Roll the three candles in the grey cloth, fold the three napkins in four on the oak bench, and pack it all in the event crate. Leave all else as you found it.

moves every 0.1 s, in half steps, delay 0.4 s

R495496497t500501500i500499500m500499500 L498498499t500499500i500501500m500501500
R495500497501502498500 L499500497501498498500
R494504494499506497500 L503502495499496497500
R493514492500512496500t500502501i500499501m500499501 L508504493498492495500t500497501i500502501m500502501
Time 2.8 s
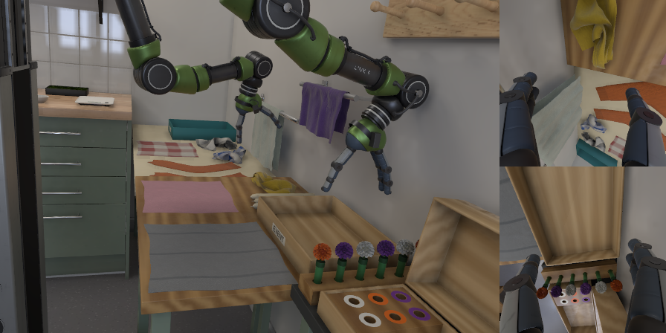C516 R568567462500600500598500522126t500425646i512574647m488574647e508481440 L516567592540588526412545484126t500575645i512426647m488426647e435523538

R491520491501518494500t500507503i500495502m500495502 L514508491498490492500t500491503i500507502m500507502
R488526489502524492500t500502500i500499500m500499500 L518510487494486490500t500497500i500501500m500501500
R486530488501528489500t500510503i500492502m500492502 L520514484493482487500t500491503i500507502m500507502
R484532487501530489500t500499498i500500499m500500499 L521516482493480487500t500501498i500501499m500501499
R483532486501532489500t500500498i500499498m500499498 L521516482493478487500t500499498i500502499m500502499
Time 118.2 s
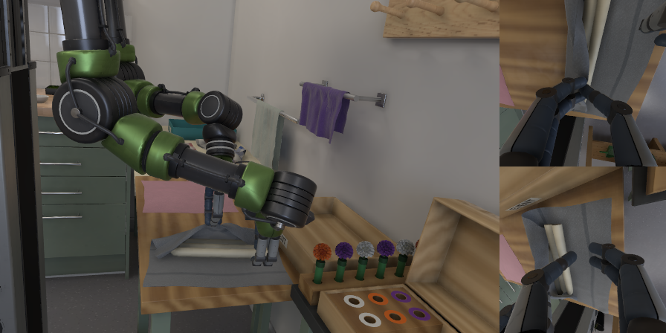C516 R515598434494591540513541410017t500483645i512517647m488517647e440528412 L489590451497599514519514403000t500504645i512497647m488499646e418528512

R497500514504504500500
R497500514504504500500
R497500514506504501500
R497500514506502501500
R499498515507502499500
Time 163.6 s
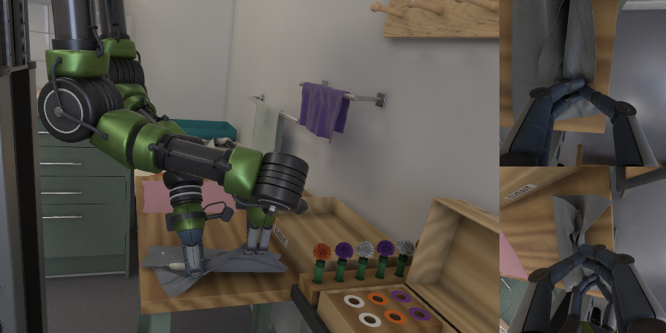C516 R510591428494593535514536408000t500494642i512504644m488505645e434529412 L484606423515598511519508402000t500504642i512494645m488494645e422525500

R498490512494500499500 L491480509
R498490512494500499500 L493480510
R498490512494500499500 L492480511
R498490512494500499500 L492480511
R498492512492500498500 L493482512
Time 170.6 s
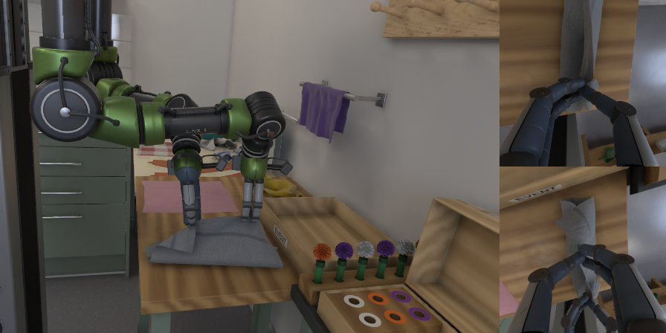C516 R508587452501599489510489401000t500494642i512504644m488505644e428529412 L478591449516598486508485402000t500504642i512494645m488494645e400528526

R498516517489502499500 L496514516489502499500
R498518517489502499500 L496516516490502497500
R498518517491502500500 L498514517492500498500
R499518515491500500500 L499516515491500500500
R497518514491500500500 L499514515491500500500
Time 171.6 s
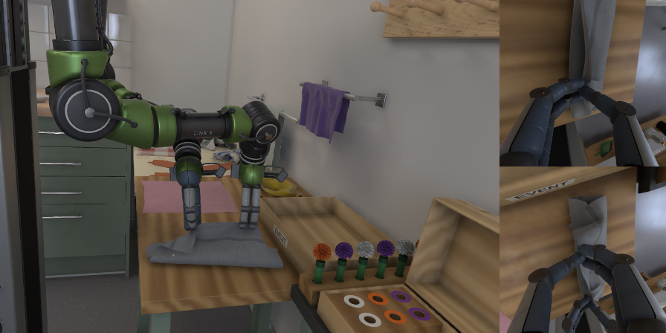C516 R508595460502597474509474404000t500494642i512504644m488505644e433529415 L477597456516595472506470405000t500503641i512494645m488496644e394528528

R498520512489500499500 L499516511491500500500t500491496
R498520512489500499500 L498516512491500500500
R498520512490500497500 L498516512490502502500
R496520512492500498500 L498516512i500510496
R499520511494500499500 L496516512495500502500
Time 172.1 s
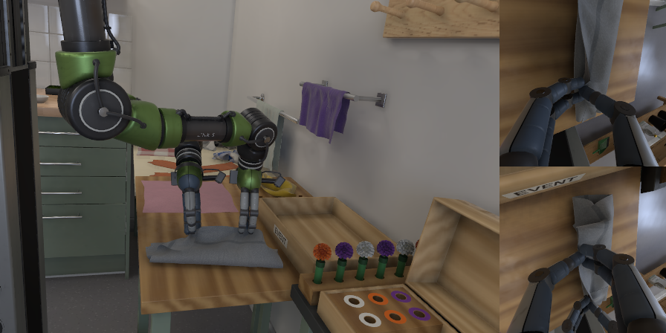C516 R508600462503594465508465407000t500494642i512504644m488505644e436529417 L477601458516592464505463407000t500503641i512494645m488497644e393528527

R499518511494500499500 L496516512495500502500
R498516508494500499500 L497514510
R498512508 L498510508
R499508506497500501500 L497508505m500507497
hold
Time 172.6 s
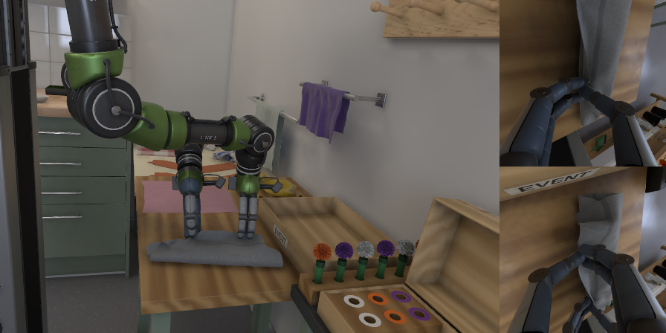C516 R508604465504591459508459409000t500494642i512504644m488505644e440528420 L477604461515590459505458410000t500503642i512494645m488497644e393528526

hold
R498500499
hold
hold
hold
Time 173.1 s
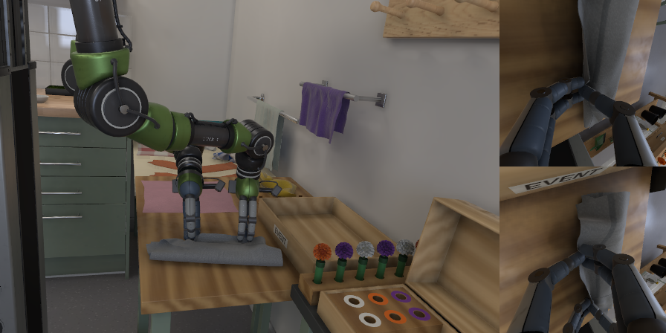C516 R508606466504590456508456410000t500494642i512504644m488505644e442528423 L477607462514589457505456410000t500503642i512494645m488497644e393528525

hold
R498500499 L499500497
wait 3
Ri500492497
Rt500506497i500495498m500495498 Lt500495498i500506497m500504498
Rt500499501i500502501m500501501 Lt500503502i500500499m500497501
Rt500494503i500506502m500505502 Lt500508503i500496501m500493502
Rt500493503i500507502m500506502 Lt500509504i500495502m500493502
Ri500506501m500506501 Lt500508503
Rt500495501i500505501m500505501 Lt500506501i500495501m500495501
Rt500497500 L497498501i500497500
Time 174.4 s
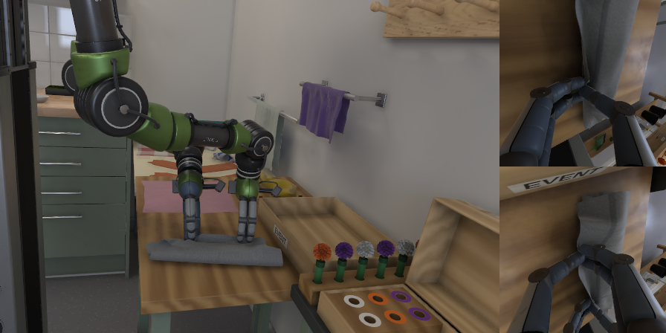C516 R508607466504590456508456410000t500494643i512504645m488505645e442528423 L477607462514589457505456410000t500503642i512494645m488496645e393528525

Rt500496500i500504500m500504500 L499498502i500497500m500497500
R496498503 L497498505t500503500i500497500m500497500
R495496509t500497500i500504500m500504500 L497496510t500503500i500496500m500496500
R496492516 L496492516t500503500
R496490520 L497490519
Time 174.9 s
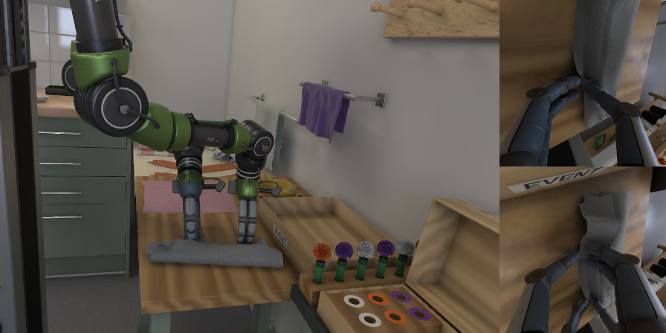C516 R508607466504590456508456410010t500486646i512512647m488513647e442528423 L477607462514589457505456410009t500514646i512487647m488488647e393528525

R496490516 L495492513499500502500
L496496507
hold
hold
hold
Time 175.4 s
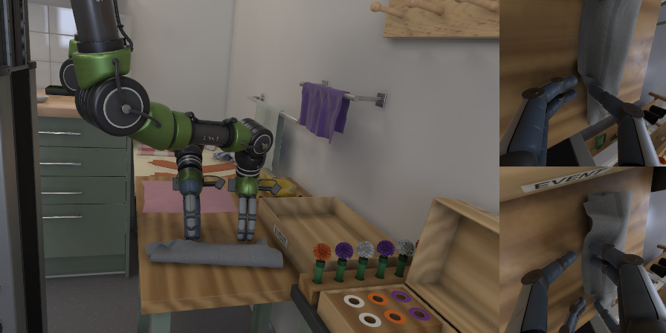C516 R508606468504590456508456410018t500482646i512517647m488517647e442527423 L477606465514589457505456410017t500518646i512483647m488483647e392528525

R499494502503498499500t500499500 L498492504503500499500
R499486506509498500500t500498500i500501500m500501500 L496486507506498501500t500501500i500499500m500499500
R496478512515496501500 L493478512511496501500
R495470518520494501500t500498500i500502500m500502500 L491472518516494504500t500502500i500498500m500498500
R493466526524492502500i500502500 L487468525518492505500t500502500
R492464532526492503500t500498500i500503500m500503500 L484466530520492506500t500503500i500497500m500497500
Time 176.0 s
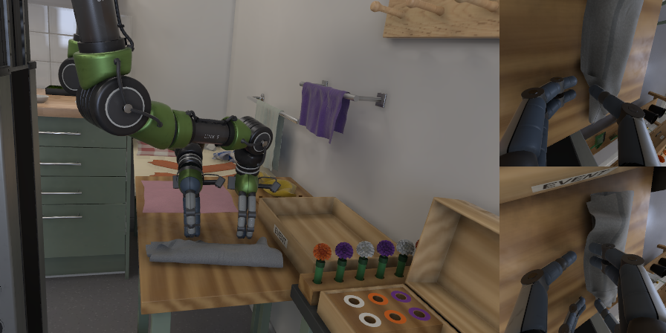C516 R507605470504590457508456410018t500482646i512517647m488517647e442527424 L476605466514589457505456410018t500518646i512483647m488483647e391528525

R490466536525492504500 L484466534521492507500
R489470537523492503500t500498500i500502500m500503500 L483468536520492509500t500502500i500497500m500497500
R490472540522492505500 L482472538518492509500
R489476542520492504500t500498500i500502500 L479476539517492511500t500502500i500498500
R489480542519492503500 L480478537515492510500
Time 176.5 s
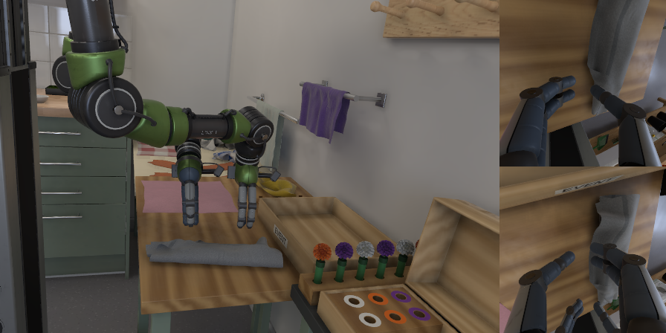C516 R507599475505595471513470405023t500479646i512519647m488519647e440528421 L474599470513594468511466406022t500521646i512481647m488481647e386527526

R488484539517494502500m500501500 L481482535513494509500m500499500
R492488532512496502500 L483488527510496507500
R494492524508496502500 L487492520506496506500
R495496513 L492494511504498505500
L497498505
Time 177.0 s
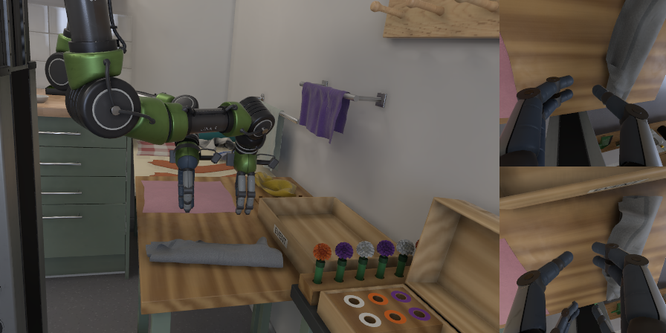C516 R505594484503599487519486403029t500477646i512522647m488522647e439528420 L471593479507598481518480404028t500523646i512478647m488478647e381525527

hold
L498500499500500500500
R498498499
L498498499
R498488499e498490499 L498488499e500490500
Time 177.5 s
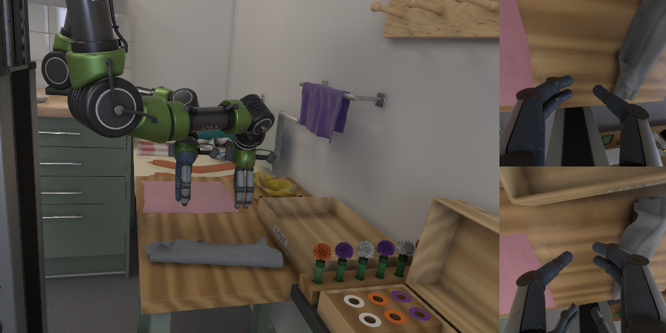C516 R504592489502600493522492403030t500476646i512523647m488523647e440528421 L468592484503599486521486403029t500524646i512477647m488477647e380525527

R498472499e498472499 L498472499e500472500
R498454499e498456499 L498456499e500456500
R498448499e498448499 L498450499e500448500
R498454499e500454500 L498454499e500454500
R498470499e500468500 L498470499e500468500
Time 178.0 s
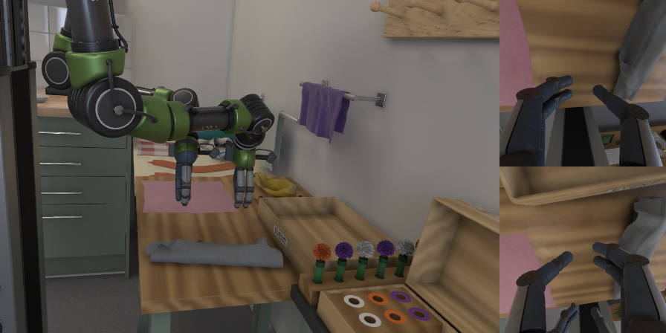C516 R503592489502600493522492403030t500476646i512523647m488523647e440528421 L468591484503599486521486403029t500524646i512477647m488477647e380525527

hold
hold
hold
L503502506504502497500
R498498499503500499500 L508506515507504495500i500499500
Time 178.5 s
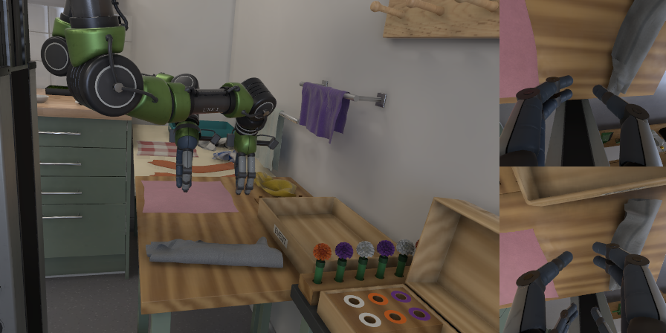C516 R503582489502600493522492403030t500476646i512523647m488523647e440518421 L468582484503599486521486403029t500524646i512477647m488477647e380515527

R498498499503498499500 L514512528512508491500
R496500498503496499500 L519516540516512488500
R498500499501492498500 L525522550521518486500
R496502500501490498500 L528524558524520485500t500501500m500499500
R497500501501488498500 L528526563525522486500
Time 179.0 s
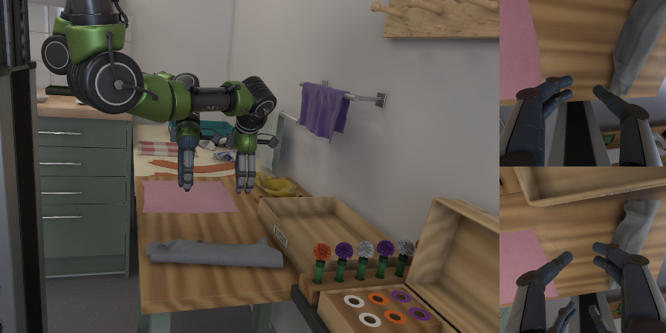C516 R504582489502600493522493403030t500476646i512523647m488523647e440518421 L469583486505599489520488403029t500524646i512477647m488477647e380515527

R496502500503486499500 L527524564524522485500t500501500i500499500
R496502500503484499500 L522522564523524487500
R496502500503482499500 L521520563522524489500t500501500m500499500
R495502502500482500500 L518518564523526492500
R495502502500480500500t500499500i500501500 L515516565523526494500
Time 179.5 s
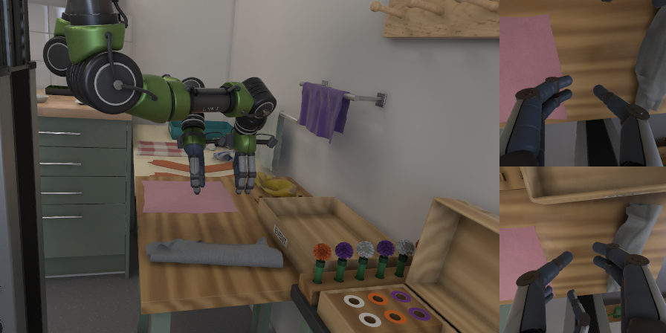C516 R503582489503600495528494404030t500476646i512523647m488523647e440518421 L476588498514599503505502400031t500525646i512476647m488477647e382516524

R494504503500478500500 L512514566522526496500
R492506507501474498500t500499500m500501500 L512512566522526498500t500501500i500499500m500499500
R489508512499470497500t500499500i500501500 L510512566522528498500
R487510516499466497500t500498500i500502500m500502500 L509510568523530499500m500499499
R485512519499464497500 L507510567522532501500
